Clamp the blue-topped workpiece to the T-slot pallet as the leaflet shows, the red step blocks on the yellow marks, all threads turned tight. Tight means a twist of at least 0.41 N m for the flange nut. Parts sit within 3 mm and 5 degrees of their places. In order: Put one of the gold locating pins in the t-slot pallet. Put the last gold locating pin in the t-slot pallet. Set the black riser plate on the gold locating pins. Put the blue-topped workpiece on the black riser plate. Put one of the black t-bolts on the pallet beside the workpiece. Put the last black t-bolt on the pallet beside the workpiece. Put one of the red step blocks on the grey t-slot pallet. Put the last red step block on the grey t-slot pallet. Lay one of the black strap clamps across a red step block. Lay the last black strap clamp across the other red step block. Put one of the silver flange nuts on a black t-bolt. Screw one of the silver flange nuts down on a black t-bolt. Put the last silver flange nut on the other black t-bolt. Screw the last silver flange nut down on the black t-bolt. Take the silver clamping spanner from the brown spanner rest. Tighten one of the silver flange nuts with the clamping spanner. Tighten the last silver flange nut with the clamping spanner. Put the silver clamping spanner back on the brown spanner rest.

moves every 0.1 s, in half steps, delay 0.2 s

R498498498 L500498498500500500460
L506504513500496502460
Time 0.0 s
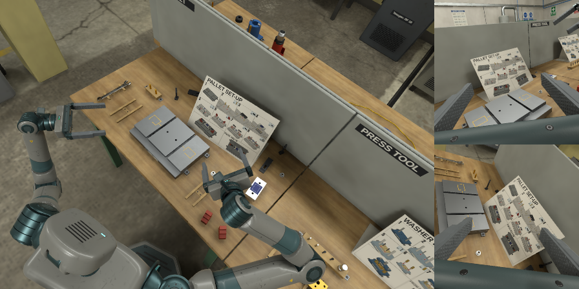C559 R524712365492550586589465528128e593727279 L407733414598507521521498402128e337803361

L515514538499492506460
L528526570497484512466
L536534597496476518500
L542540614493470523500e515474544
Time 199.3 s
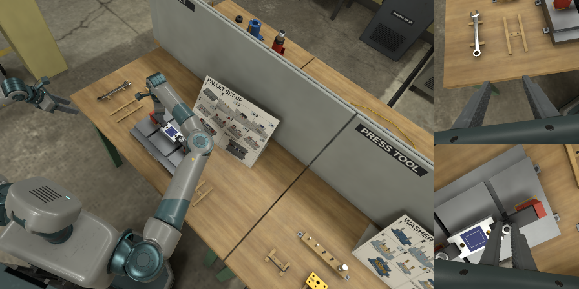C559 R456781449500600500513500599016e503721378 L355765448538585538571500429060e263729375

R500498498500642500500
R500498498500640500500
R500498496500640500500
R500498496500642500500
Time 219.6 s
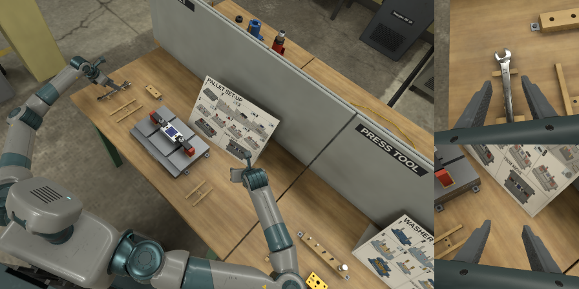C559 R549765378496585553600500508060e572722260 L385797514534587536573500431056e319750416

L494542501
L496540500500502500500
L498528498
hold
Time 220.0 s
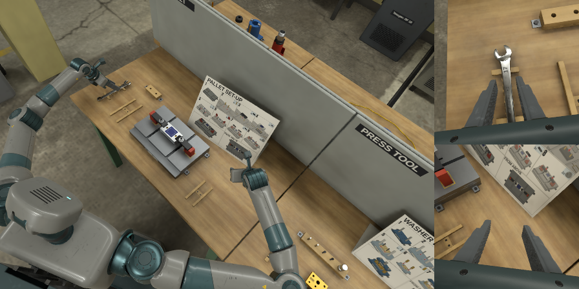C559 R549765378496585553600500508060e572722260 L385802514535587536572500431036e319752416

hold
L498498498500500500464
hold
hold
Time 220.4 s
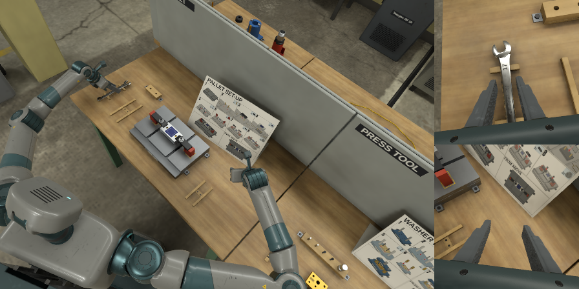C559 R549765378496585553600500508060e572722260 L385804514535587536571500430018e320753415

L498498500
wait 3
L500472496502498500500
L505446491502494500500
L522418472500490500500
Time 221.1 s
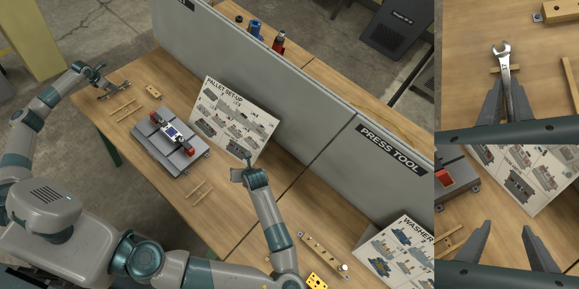C559 R549765378496585553600500508060e572722260 L385804514535587536572500430017e320753416

L540408451500486500500
L557414428500484500500
L569424416500484500500
L576438409498484498500
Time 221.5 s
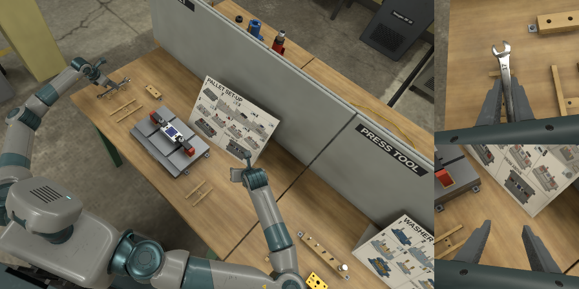C559 R549765378496585553600500508060e572722260 L389792509532587538576501435017e317749416

L578448405498484498500
L581456401498484500500
L583462397498486500500
L585466398498486500500
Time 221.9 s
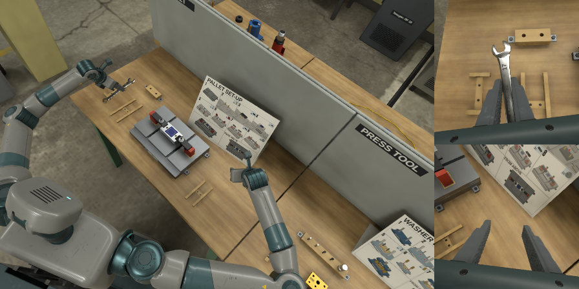C559 R549765378496585553600500508060e572722261 L403781492528586542583500444017e318747416

L585468398500486500500
L585472398500484500500
L583476395500484500500
L583478397498486500500
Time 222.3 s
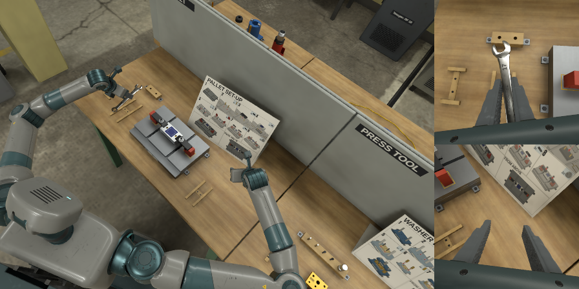C559 R549765378496585553600500508060e572722261 L416776477525586544587500450017e326747419

L583478397498486500500
L585480398498486500500e590474519
L585484396500486500500e584438522
L583486395500486500500e582410522
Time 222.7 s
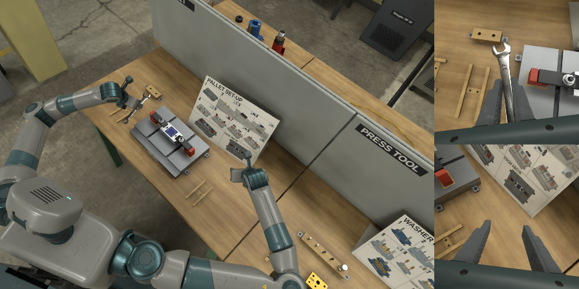C559 R549765378496585553600500508060e572722261 L433772458520587546591500459017e340746422

L581488395500486500500e591398517
L581488395498484500500e598400510
Re501496504 L583490395498484500500e609400501
L583494395498484500500e616404492
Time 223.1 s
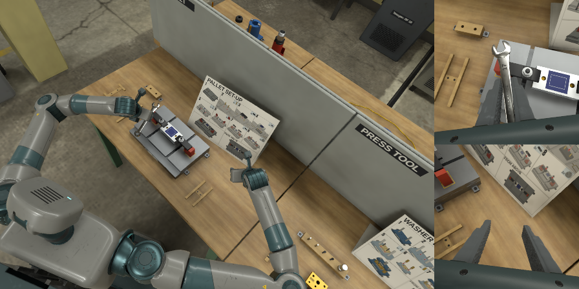C559 R549765378496585553600500508060e572722261 L447770440516586548595501467017e355731425

Re501502504 L581498395498484500500e621418483
L581500395500484500500e626424473
L583500395500484500500e629426464
L581506395500484500500e635436452
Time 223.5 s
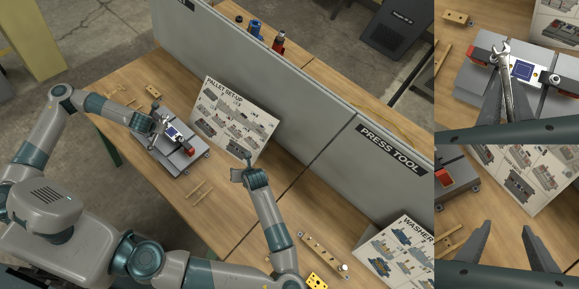C559 R549765377496585553600500508060e572722261 L460770425512587549597500476017e376716423

L581510397500484500500e632444444
L576518403500482498500e626460439
R496496500 L569526412500482498500e614484441
L548538433498484498500e588512454
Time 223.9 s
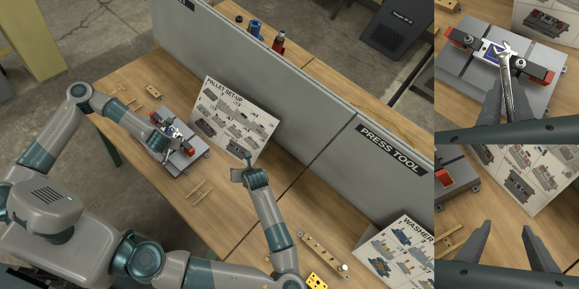C559 R549765377496585553600500508060e572722261 L476772406506586550599501487017e399705414

L529544457498488500500
L510534481
L503518492
hold
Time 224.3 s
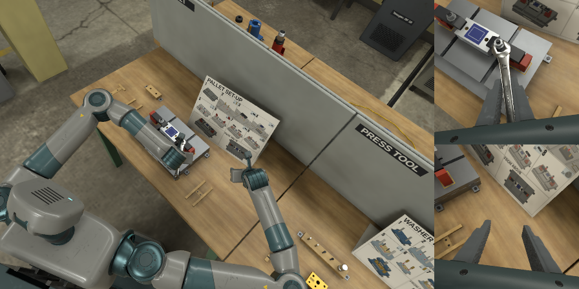C559 R549765377496585553600500508060e573722261 L483778397502587550600501495017e411708408

hold
hold
L497498506502498498500
L497500512
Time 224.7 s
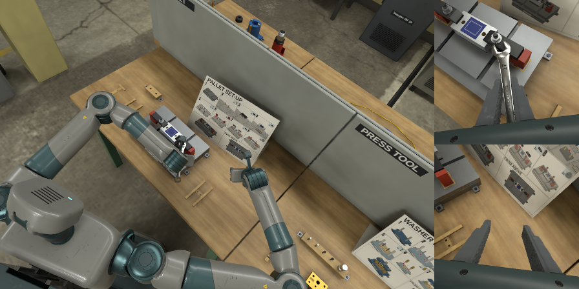C559 R549765378496585553600500508060e573722261 L484780397502587550600501495017e411708408

L496500516502496498500
L496498514
L493496507500502500500
L488496503500506500500
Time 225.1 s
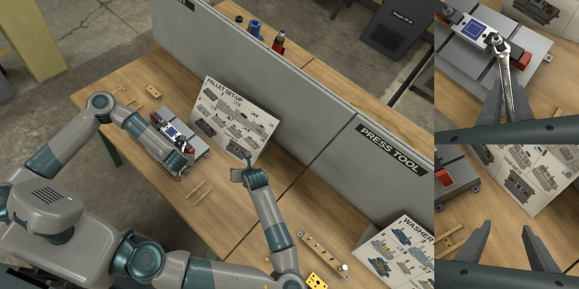C559 R549765378496585553600500508060e573722261 L484780399502586550600500496017e410708409

L480496500500516500500
L474498501500524500500
L473498503500526500500
L477498505500522500500
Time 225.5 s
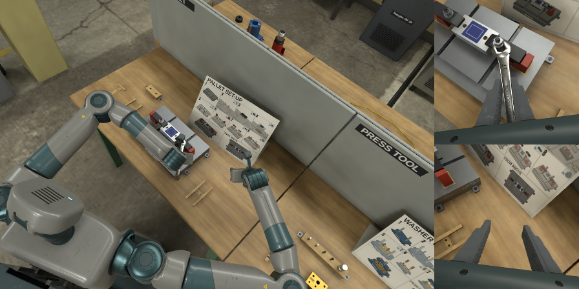C559 R549765378496585553600500508060e573722261 L482780400505586550600500491017e406708411

L483498508500514500500
L491498511
L493498509500502502500
hold
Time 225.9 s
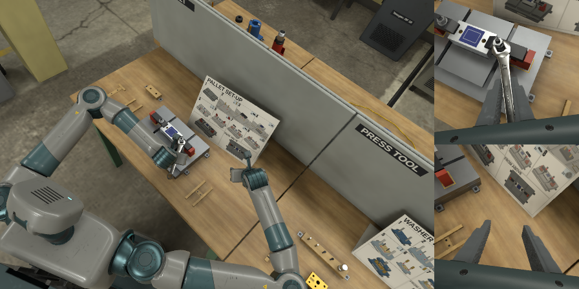C559 R549765378496585553600500508060e573722261 L479780401512586549597499477017e400708414

hold
L496496500
hold
hold
L497496506
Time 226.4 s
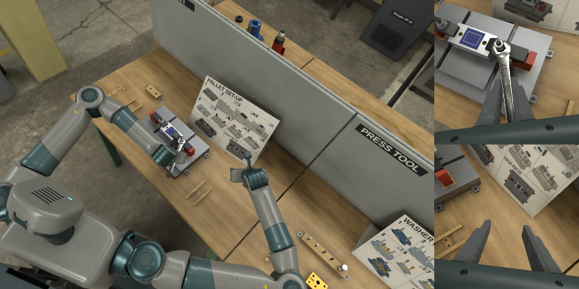C559 R549765378496585553600500508060e573722261 L479780402512587549597500477017e400708414

L496496514
L492498515500504500500
L488498513500512500500
L483498508500522500500
L479496507500530500500
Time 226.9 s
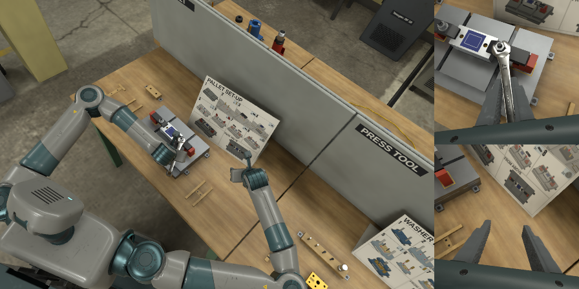C559 R549765378496585553600500508060e573722261 L478780404512586549597500475017e398708415

L475496509502534500500
L472498511502538500500
L472498513502538500500e433496522
L474498513502538500500e433496520
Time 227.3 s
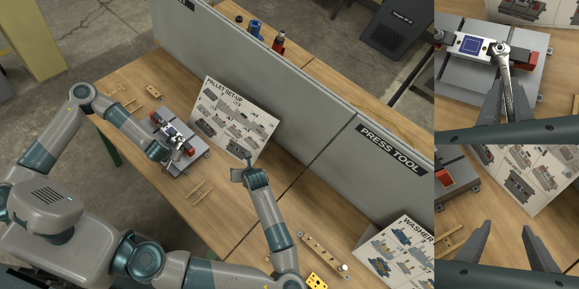C559 R549765377496585553600500508060e573722261 L475780405522586545590500456017e388708419

L474498515502538500500e431496518
L476498517502536500500
L476496517502538500500
L477496519502538500500
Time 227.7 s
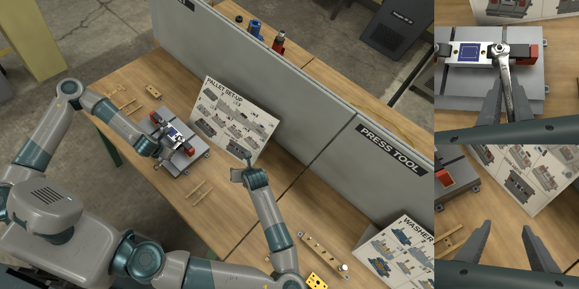C559 R549765377496585553600500508060e573722261 L471780407532586539577499437017e376707422

L477498519502538500500
L479498522502538500500
L481498522502536500500
L483498524502536500500
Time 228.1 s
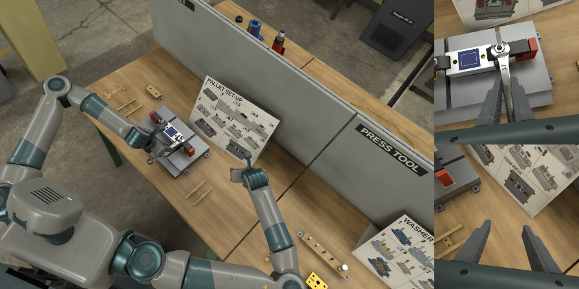C559 R549765378496585553600500508060e573722261 L469780410540586532563499423017e364708424

L483498524502538500500e447500502
L485498524502538500500e454498500
L487498525502534500500
L489498521502528500500
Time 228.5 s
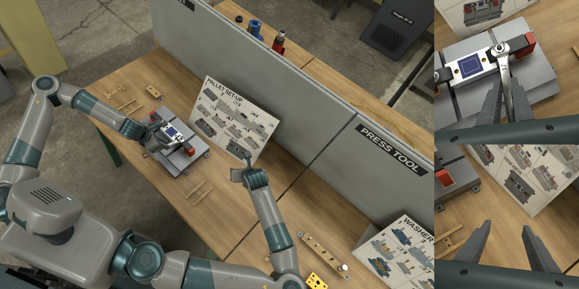C559 R549765377496585553600500508060e573722261 L466780414546586521542499409017e355708425

L492498519504524500500
L492498519504522499500
L494498519504522500500
L494498519502524500500
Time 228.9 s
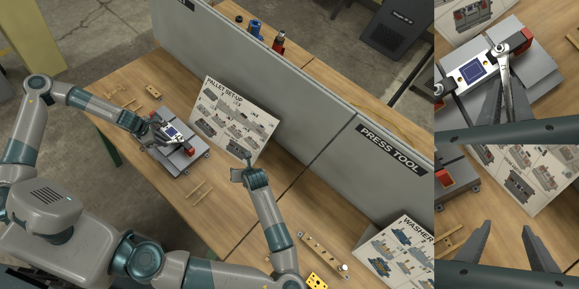C559 R549765377496585553600500508060e572722261 L465780416548587514529499404017e350709425

L494498519502522500500
L496498518502520498500
L496498514502514498500
hold
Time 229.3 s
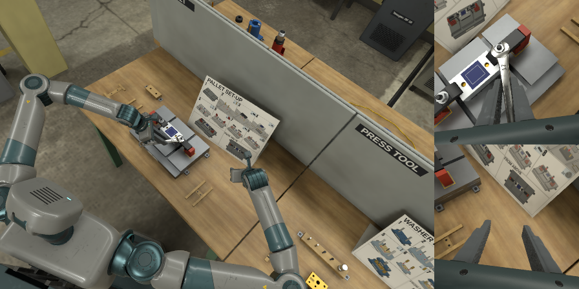C559 R549765377496585553600500508060e572722261 L464780419550587507515499401017e347710425

hold
hold
hold
L496498501502496498500
L490498497502492498500e502492498
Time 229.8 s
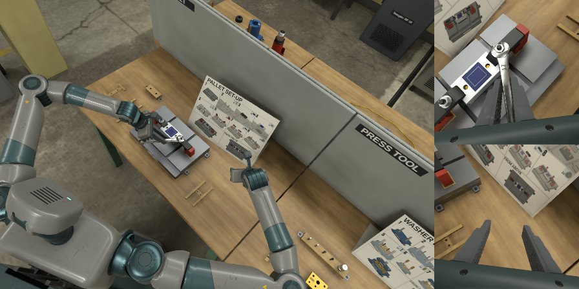C559 R549765377496585553600500508060e572722261 L464780419550587505512499401017e346710425

L481498492
L469496486
L458490483
L460478483500498502500
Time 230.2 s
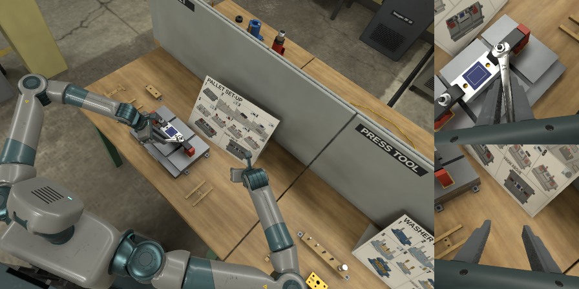C559 R549765378496585553600500508060e573722261 L461780418550586508515500401017e344709425

L471468490500490502500
L486462496500480502500
L496468503500460500500
L497480510500442500500
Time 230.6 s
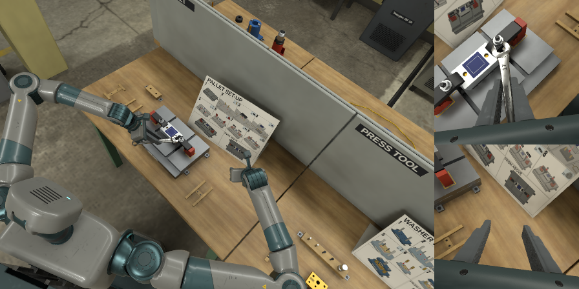C559 R549765378496585553600500508060e572722261 L457775417549587511522500403017e340706424

L494492513500430500500e550478500
L492498517502426500500e560484501
L492500519502424500500e568484500
L490504517500422500500e575490499
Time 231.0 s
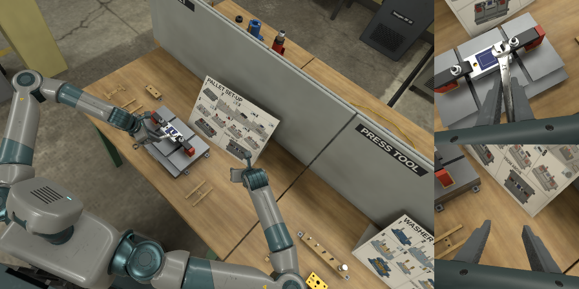C559 R549765378496585553600500508060e572722261 L456774419542587527554500416017e347703424

L490506515500422500500e579490498
L490508513500422500500
L489510511502426500500
L489512509502434500500
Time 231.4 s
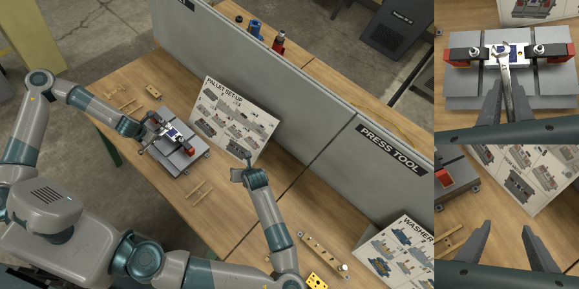C559 R549765378496585553600500508060e572722261 L455776422523587544588500453017e360701423

L489518505502448500500
L492520503500462500500
L494516499
hold
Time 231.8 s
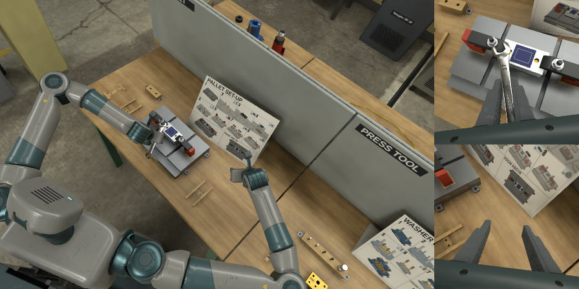C559 R549765378496585553600500508060e572722261 L454779423509587549598501481017e370703423

hold
hold
L501500506500496498500
L503502512500494498500
L502502516500494498500
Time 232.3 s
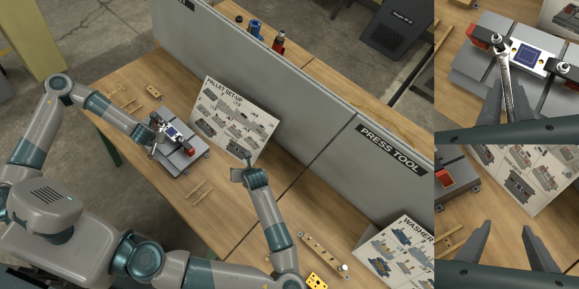C559 R549765378496585553600500508060e572722261 L454780423508587549599500484017e372704423

L501500512
L495498507
L488496503502506500500
L480496502502516500500e467494504
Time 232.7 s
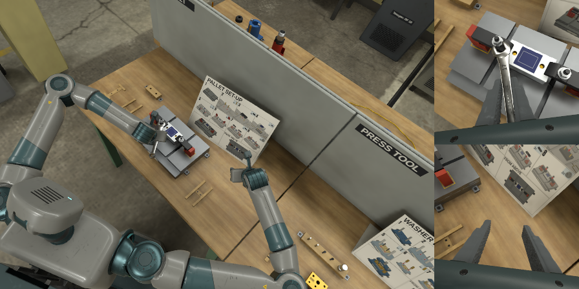C559 R549765378496585553600500508060e572722261 L454780426507587549599500486017e372705423

L473496503500524500500e451496506
L475496507500526500500e447494506
L477496507500522500500
L485498510500514500500
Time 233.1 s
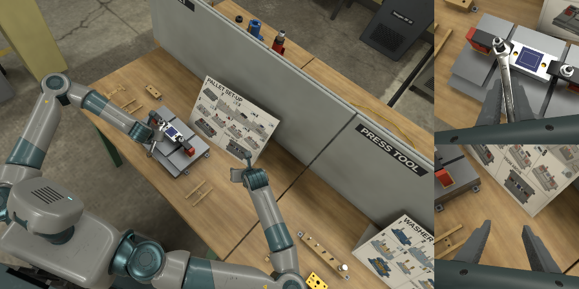C559 R549765378496585553600500508060e572722261 L451780427514587548596499474017e364704424

L491498511500508500500
L495498509
hold
hold
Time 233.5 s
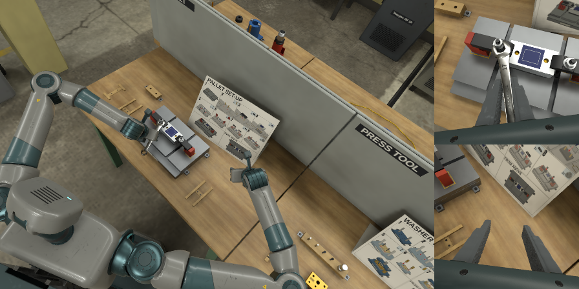C559 R549765378496585553600500508060e572722261 L450780428517587547594499467017e360704424

hold
L497498506
L498498514
L496498516502504500500
L492496513502512500500
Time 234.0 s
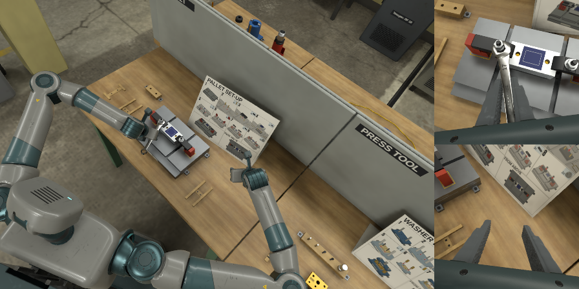C559 R549765378496585553600500508060e572722261 L450780429517587547594499467017e359704424

L485496510502522500500
L479496509500530500500
L476496511500536500500
L474498513500538500500
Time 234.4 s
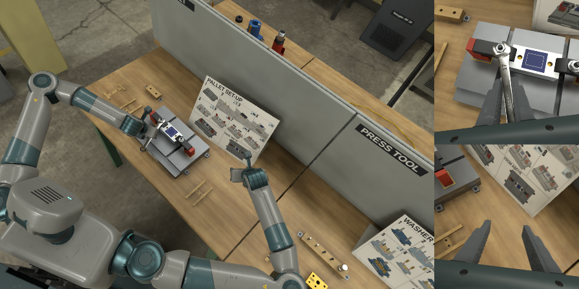C559 R549765378496585553600500508060e572722261 L449780432522586545590500457017e353705424

L474498513502538500500e434504496
L476498515502538500500e436502494
L476498517502538500500e438502492
L478498517502538500500e438504492
